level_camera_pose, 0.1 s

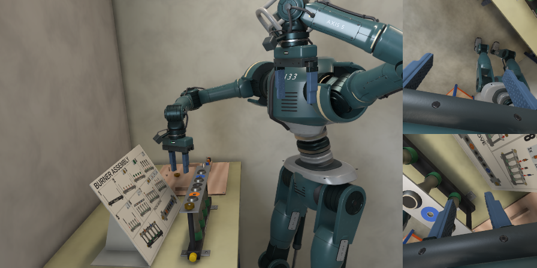R -116 434 1272, -1 100 0, -82 -1 57, 46. L 221 140 894, 0 100 0, -39 0 92, 110. Base. Camera 615, -2 24 97, 100 8 0
R471609568499600500418499557046 L555535473500600500461500592110 B500500500

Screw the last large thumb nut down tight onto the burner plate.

R469612581499600500406499533046 L555535474500600499461500592110
